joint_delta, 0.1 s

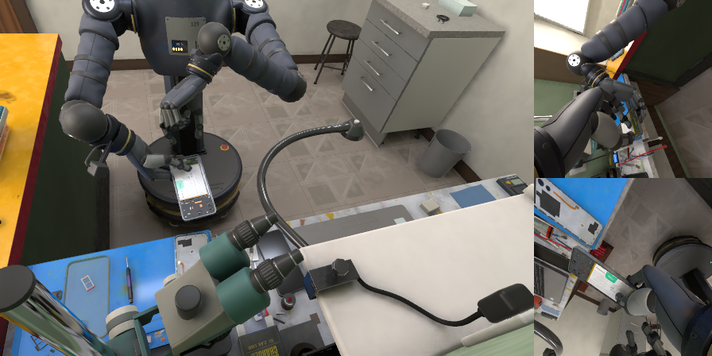R joints 55 19 -20 80 77 -103 133, 610 -79 892, 7 99 -14, -5 -14 -99, 0, tips 21 49 121, 22 64 128, 7 63 128, -13 63 120, -31 65 111. L joints 76 9 -53 96 56 -85 -17, 558 -73 940, 46 9 -88, -17 99 1, 28, tips 15 -17 124, 15 -76 125, 6 -44 74, -10 -40 66, -21 -39 60. Torso joints 516. Camera 1109 -124 1427, -59 31 -74, 31 94 14

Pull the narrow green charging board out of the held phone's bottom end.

R500500500501500501499500t494521487i498479493m500496499r500499501l500500500 L490503497494495514491499t500500500i500500500m500500500r499500500l501500500
